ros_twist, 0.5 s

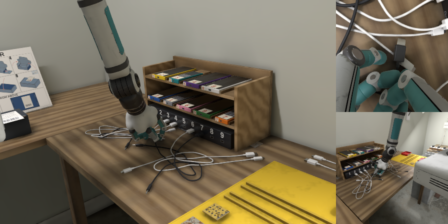R 582 115 13, 40 29 -87, 44 -89 -9, 24, tips 0 -26 147, -21 7 90, 12 17 147, 13 1 115, 10 -9 115. Base. Camera 159 -779 459, 45 82 -34, 86 -50 -7

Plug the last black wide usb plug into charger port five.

twist: {linear: {x: 0.008, y: 0.003, z: 0.000}, angular: {x: 0.03, y: -0.04, z: 0.04}}
gripper: {position: 0.021}
thumb: {thumb_x: 0.000, thumb_y: 0.004, thumb_z: -0.004}
index: {index_x: 0.000, index_y: 0.000, index_z: 0.000}
middle: {middle_x: 0.000, middle_y: 0.000, middle_z: 0.000}
ring: {ring_x: 0.003, ring_y: 0.020, ring_z: 0.025}
little: {little_x: -0.008, little_y: -0.019, little_z: 0.023}
cmd_vel: {linear: {x: 0.000, y: 0.000}, angular: {z: 0.000}}
